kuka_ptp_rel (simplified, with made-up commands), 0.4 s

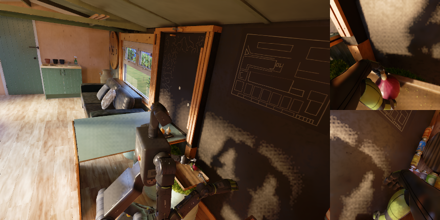R joints -8 20 6 132 2 -38 31, 489 -282 930, 77 7 -63, 63 -19 75, 70, tips 15 4 124, 21 89 125, 4 90 125, -12 90 122, -28 92 108. L joints 16 20 -32 77 -25 -53 105, 570 248 635, 46 -15 -87, -59 -79 -17, 60, tips 15 -8 124, 24 -82 125, 6 -84 125, -10 -41 58, -21 -40 53. Torso joints 367. Base. Camera -279 -902 1761, 35 86 -37, 94 -33 11

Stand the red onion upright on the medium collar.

R: PTP_REL {A1 0.04, A2 0.02, A3 -0.01, A4 0.03, A5 0.01, A6 -0.08, A7 0.00}
R: GRIP(69.8)
L: PTP_REL {A1 -1.52, A2 5.28, A3 2.86, A4 15.31, A5 6.98, A6 -10.89, A7 -6.36}
L: GRIP(44.6)
L: SET_ring({ring_x 0.1, ring_y -1.0, ring_z -1.3})
L: SET_little({little_x -0.4, little_y -1.2, little_z -1.3})
